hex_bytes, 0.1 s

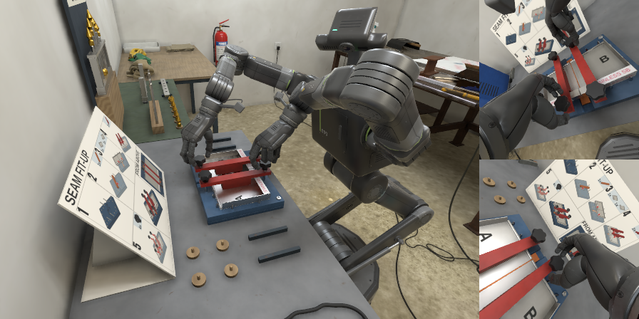R -117 451 699, 0 100 1, -68 0 -73, 46, tips 15 16 124, 24 78 126, 6 77 125, -10 41 65, -21 39 59. L 87 452 682, 0 100 1, 89 0 45, 46, tips 15 -17 124, 24 -77 125, 6 -78 125, -10 -40 66, -21 -39 59. Base. Camera 1353, 1 55 84, 100 -2 0

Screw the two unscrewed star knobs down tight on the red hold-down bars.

7F88027FC80081460D8518008008008008008008008008008008008008008008008007F6802803805604861800800800800800800800800800800800800800800800800800800
